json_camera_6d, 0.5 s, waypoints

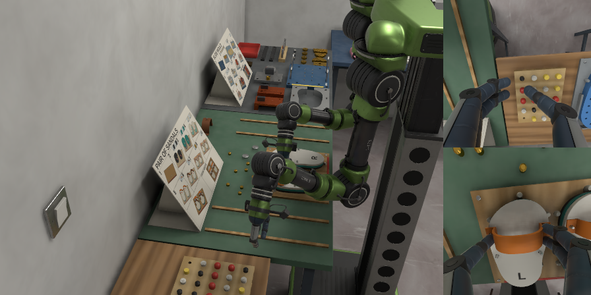R 235 90 1784, 0 83 56, 20 -55 81, 76, tips 0 -45 145, 12 48 147, -12 48 147. L 108 271 1367, 0 83 56, -35 52 -78, 22, tips 0 20 145, 12 -19 147, -12 -19 147. Base. Camera 1139, 0 -83 -56
{"right": {"position": [0.235, 0.090, 1.784], "rotation": [-0.980, -0.111, 0.164, 0.197, -0.550, 0.812], "gripper": 0.076, "thumb": [0.000, -0.045, 0.145], "index": [0.012, 0.048, 0.147], "middle": [-0.012, 0.048, 0.147]}, "left": {"position": [0.108, 0.271, 1.367], "rotation": [0.937, 0.192, -0.293, -0.350, 0.522, -0.778], "gripper": 0.022, "thumb": [0.000, 0.020, 0.145], "index": [0.012, -0.019, 0.147], "middle": [-0.012, -0.019, 0.147]}, "base": [0.000, 0.000, 0.000]}

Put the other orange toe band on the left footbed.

{"right": {"position": [0.235, 0.094, 1.787], "rotation": [-0.980, -0.111, 0.164, 0.198, -0.549, 0.812], "gripper": 0.082, "thumb": [0.000, -0.049, 0.145], "index": [0.012, 0.052, 0.147], "middle": [-0.012, 0.052, 0.147]}, "left": {"position": [0.108, 0.271, 1.367], "rotation": [0.937, 0.192, -0.293, -0.350, 0.522, -0.778], "gripper": 0.022, "thumb": [0.000, 0.020, 0.146], "index": [0.012, -0.019, 0.147], "middle": [-0.012, -0.019, 0.147]}, "base": [0.000, 0.000, 0.000]}
